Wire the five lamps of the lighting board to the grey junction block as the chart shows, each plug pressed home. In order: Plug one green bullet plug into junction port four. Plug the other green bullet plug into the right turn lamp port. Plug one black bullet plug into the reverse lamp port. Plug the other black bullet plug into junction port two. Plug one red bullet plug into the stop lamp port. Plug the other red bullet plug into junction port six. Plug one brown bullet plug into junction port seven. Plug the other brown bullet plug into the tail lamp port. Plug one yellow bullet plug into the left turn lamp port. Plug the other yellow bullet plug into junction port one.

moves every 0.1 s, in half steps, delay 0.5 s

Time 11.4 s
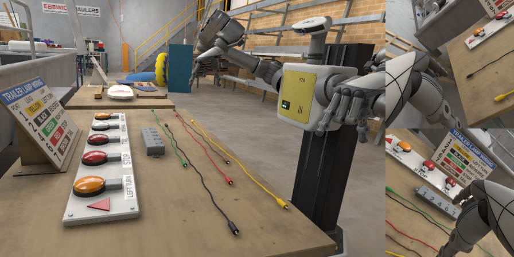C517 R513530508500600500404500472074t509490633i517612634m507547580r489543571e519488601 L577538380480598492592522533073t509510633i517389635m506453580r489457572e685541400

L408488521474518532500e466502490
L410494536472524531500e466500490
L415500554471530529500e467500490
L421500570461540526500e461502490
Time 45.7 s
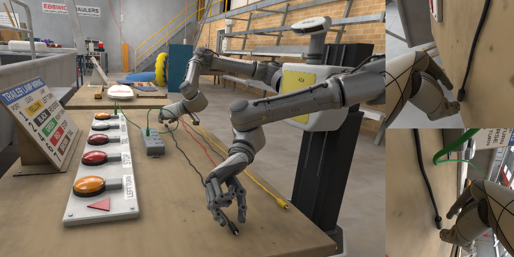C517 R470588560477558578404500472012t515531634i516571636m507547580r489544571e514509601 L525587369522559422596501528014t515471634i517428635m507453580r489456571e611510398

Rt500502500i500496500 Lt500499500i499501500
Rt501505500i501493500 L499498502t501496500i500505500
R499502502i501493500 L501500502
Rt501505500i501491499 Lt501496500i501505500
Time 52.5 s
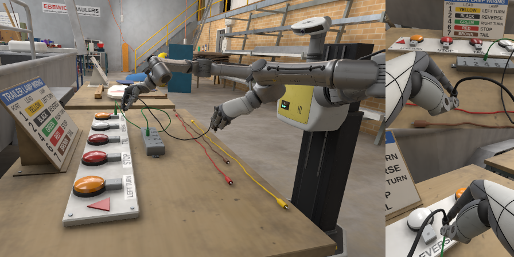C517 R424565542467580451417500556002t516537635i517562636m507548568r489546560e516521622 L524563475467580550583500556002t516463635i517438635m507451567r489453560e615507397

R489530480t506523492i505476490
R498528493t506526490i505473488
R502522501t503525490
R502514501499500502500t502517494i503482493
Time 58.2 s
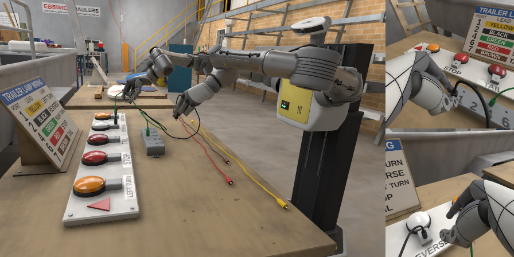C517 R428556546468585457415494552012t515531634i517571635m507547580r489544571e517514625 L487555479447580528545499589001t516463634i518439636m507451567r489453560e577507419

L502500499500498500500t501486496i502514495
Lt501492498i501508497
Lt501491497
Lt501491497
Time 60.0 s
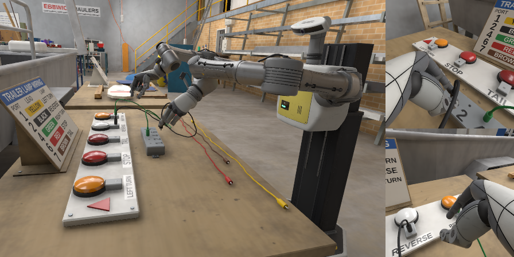C517 R434553553470587461414492550012t515531634i517571635m507547580r489544571e520510633 L472566481443581514524500597002t516463634i517438636m507451567r489453560e563513434

L498524499t502479492i504520491
L502514499t502482494i503518493
Lt501487496i502512495
Lt501487496
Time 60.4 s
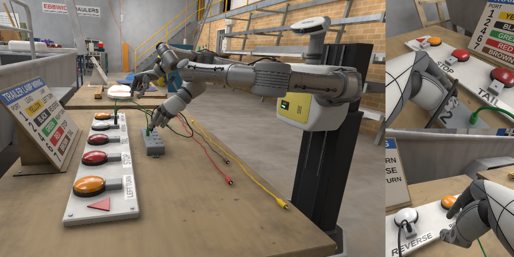C517 R434553554470587461414493550012t515531634i517571635m507547580r489544571e520510633 L464571484444582513524501597001t516463634i517439636m507451567r489453560e558517441

Lt501487496
Lt501487496i502513496
hold
hold
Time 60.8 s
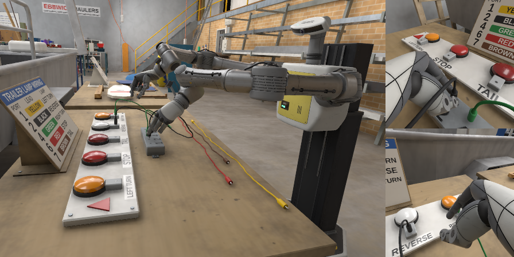C517 R434553554470587461414493550012t515531634i517571635m507547580r489544571e521510633 L463575484444582513524501597001t516463634i517438635m507451567r489453560e558519442

L505496497t501487496i502514495
Lt501487496
Lt501487496
Lt501487496
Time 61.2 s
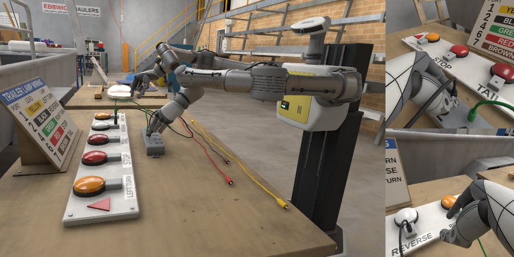C517 R434553554470587461414493550012t515531634i517571635m507547580r489544571e521510633 L463575484444582513524501597002t516463634i517438636m507451567r489453560e558519442

Lt501487496
Lt501487496
L500498500t501487496
Lt501487496
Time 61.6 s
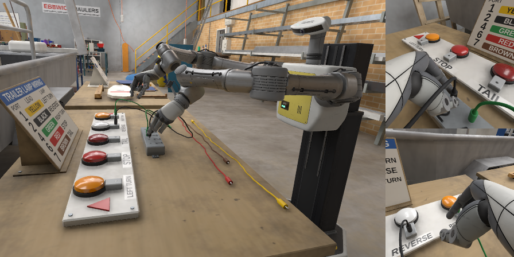C517 R434553554470587461414493550012t515531634i517571635m507547580r489544571e521510633 L463575484444582513524501597002t516463634i517438636m507451567r489453560e558519442

L500502500t501487496
L502506501t501487496
L502508499t501487496
L502506499t501487496
L502506499t501487496
L502506499t502485495i503515494
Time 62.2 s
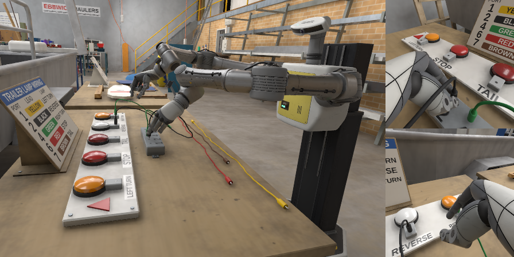C517 R434553554470587461414493550012t515531634i517571635m507547580r489544571e521510633 L463575484444582513524501597002t516463634i517438636m507451567r489453560e558519442

L502506499t502482494i503518493
Lt502480493i504520492
Lt502477491i504523490
Lt503474490i504525489
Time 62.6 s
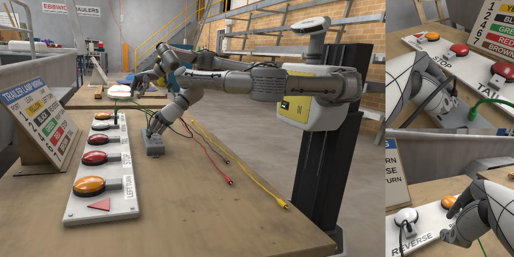C517 R434553554470587461414493550012t515531634i517571635m507547580r489544571e521510633 L463577484444582513524501597002t516463634i517438636m507451567r489453560e558520442

Lt503472488i502528486
Lt503472489i504528487
Lt503472488
Lt503472489
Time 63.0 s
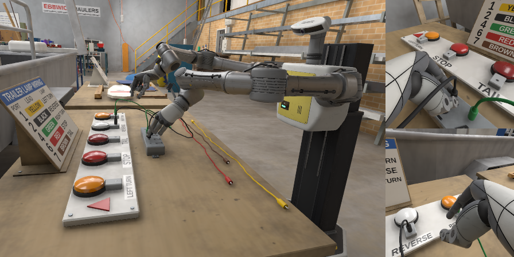C517 R434553554470587461414493550012t515531634i517571635m507547580r489544571e520510633 L463577484444582513524501597001t516462634i520439636m507451567r489453560e558520442

Lt503472488
Lt503472489
L502504501t503472488
L502508501t503472488
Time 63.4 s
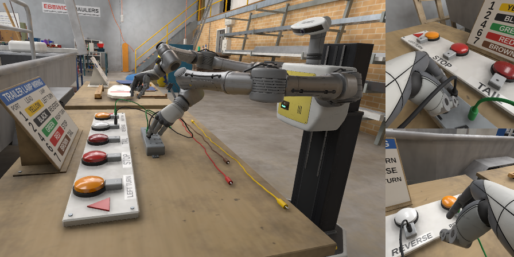C517 R434553554470587461414493550012t515531634i517571635m507547580r489544571e520510633 L463577484444582513524501597001t516462634i518439635m507451567r489453560e558520442

L501512498t503472489
L501512498t503472489
L500512500t503472489
L500514500t503472489
L502516499t503472489
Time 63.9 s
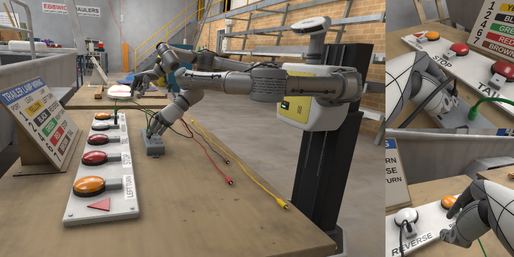C517 R434553554470587461414493550012t515531634i517571635m507547580r489544571e520510633 L463577484444582513524501597001t516462634i518439636m507451567r489453560e557520442

Lt503472489
Lt503472489
L500516500t503472488
Lt503472488
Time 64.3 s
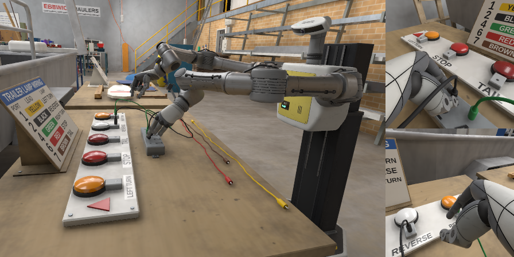C517 R434552554470587461414493550012t515531634i517571635m507547580r489544571e520510633 L463578484444582513524501597001t516462634i518439636m507451567r489453560e557521443

Lt503472488
Lt503472489
Lt503472489
Lt503472489
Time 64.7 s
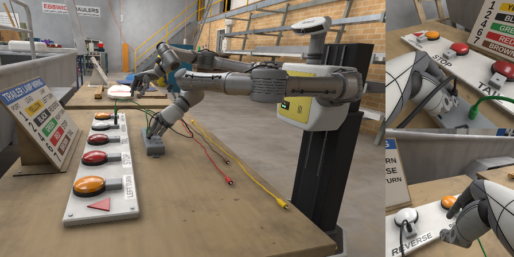C517 R434552554470587461414493550012t515531634i517571635m507547580r489544571e520510633 L463578484444581513524501597001t516462634i518439636m507451567r489453560e557521442

R503500503 Lt502483494i503517493
R511502512504498499500 L500504500t500497499i500503499
R519502520511496497500 L500502500t500501500i499500500
R525502528516494496500 Li499500500
R532504533520492496500 L507494498i500499500
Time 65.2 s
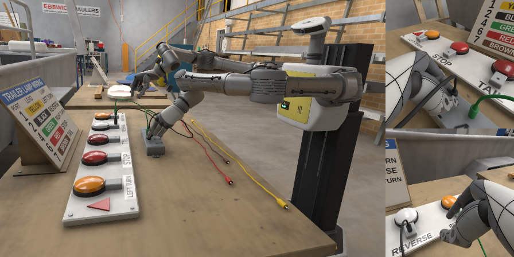C517 R434552554470587461414493550012t515531634i517571635m507547580r489544571e520510633 L463579484444582513524501597001t516462634i518439636m507451567r489453560e557521442

R533504535522492496500 L518478497t500500499
R534504533524490497500 L525458495t499503499i500496499
R532502533525490495500 L527440493499502498500t499507500i499492499m500500502r500502504
R531504530525490495500 L528430490493506494500t499505501i499493500m500502508r500503507
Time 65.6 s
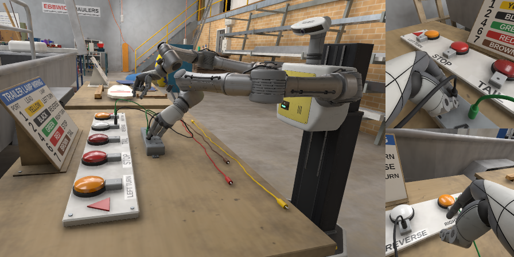C517 R438554558472590467412490547012t515531634i517571635m507547580r489544571e522509637 L463579484444582513524501597004t516464634i517437636m507451567r489453560e557521443

R529504529525490495500 L532432483486510485500m500501505r500502508
R527504527525492495500 L537442475481514480500m499501507r500501506
R526504526525492495500 L544462465478516477500m499500505r500500504
R526504524524490497500 L548480458476516476500m500500506
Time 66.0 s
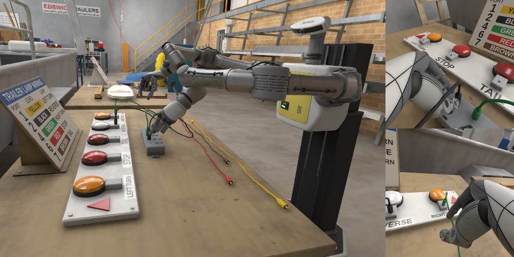C517 R445555566477595481409486538012t515531634i517571635m507547580r489544571e525506642 L467571483445582513525501597009t516467634i517433635m507451568r489454561e559516439

R526504524526490495500 L547492456476516476500m500500502
R526504526526490495500 L544498459478516477500m500500502r500500501
R526504524525490495500 L543502461478516477500
R526504524525492495500 L542502463478516475500
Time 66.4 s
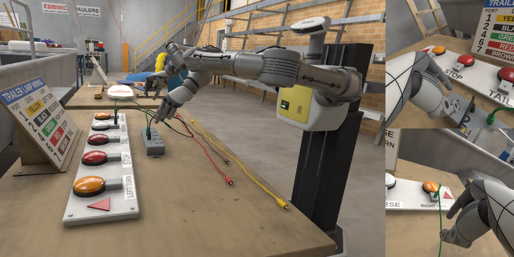C517 R450557573481598497406483529012t515531634i517571635m507547580r489544571e527503644 L475560478457590507534510593012t515470635i516429636m507453577r489457570e564506435

R526504524524492497500 L541502462478516477500
R526506524524490497500 L538504463478516477500
R524506524525490495500 L539502466478516477500
R524504524525492495500 L539502468476516476500
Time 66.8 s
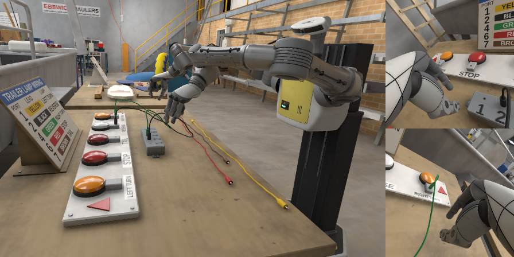C517 R455558579483598512404481520012t515531634i517571635m507547580r489544571e528502646 L484559469471596496546518587012t515470635i517429636m507454580r489456571e568501431

R526506524525492495500 L538502465476516476500
R526506526525490495500 L538504465478516477500
R526508524524490497500 L539504466478516477500
R528510525524492497500 L539504466478516477500
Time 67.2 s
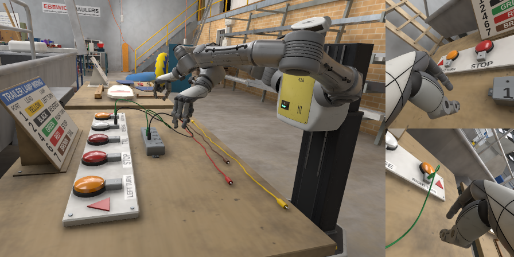C517 R461560586485594530402481508012t515531634i517571635m507547580r489544571e530499647 L494560460488597480562523575012t515470635i517429636m507454580r489456571e573497426

R527510527525492495500 L539504466478516477500
R527512527525492495500 L539506466478516477500
R527514527524490497500 L542508465478516477500
R527518529525490495500 L542512463478516477500
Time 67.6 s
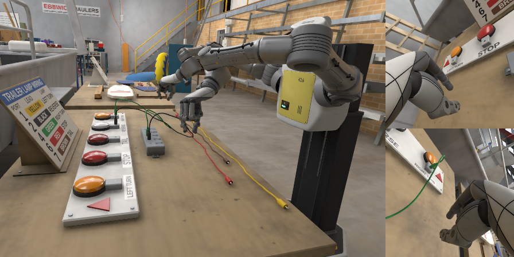C517 R466561592485588546401484498012t515531634i517571635m507547580r489544571e531498649 L503561452501593464575523562012t515470635i517429636m507454580r489456571e577493424

R529522529525492495500 L544516463476516476500
R529526529525492495500 L544522463476516476500
R529532528524490497500 L545528461478516477500
R529536528522492496500 L545536461480514477500
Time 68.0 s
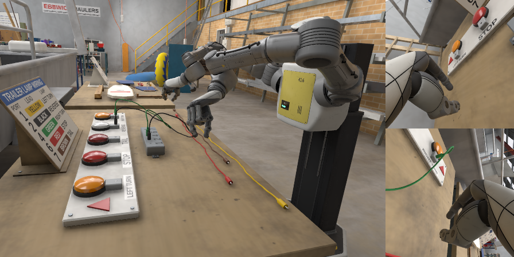C517 R472564599483578560401488488012t515531634i517571635m507547580r489544571e532498650 L511562443511585448585519549012t515470635i517429636m507454580r489456571e581491421

R527536527520494496500 L546546459479514479500
R522532525516494496500 L544548463480512482500
R519526520 L536542469489508488500
R516520517 L527528479495504494500
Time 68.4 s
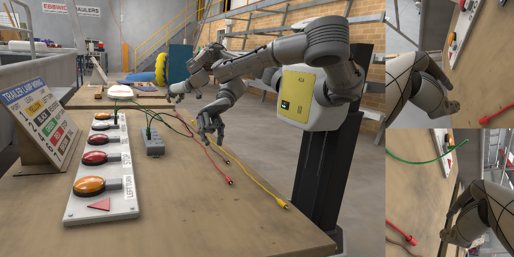C517 R477570606481567572402494479012t515531634i517571635m507547580r489544571e533499652 L521567434518571432593510535012t515470635i517429636m507454580r489456571e584490418

L516514490
hold
R502498499
hold
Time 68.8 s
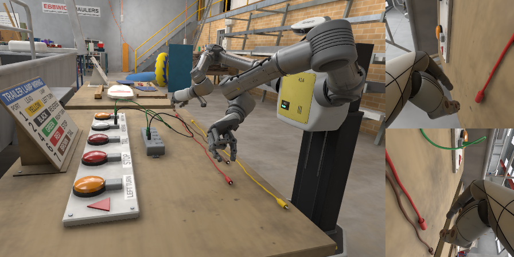C517 R482576611479559578403499475012t515531634i517571635m507547580r489544571e532501652 L529575427520560422597502526012t515470635i517429636m507454580r489456571e586492416

hold
hold
hold
hold
R494510505t500498500i500502500 L499514498
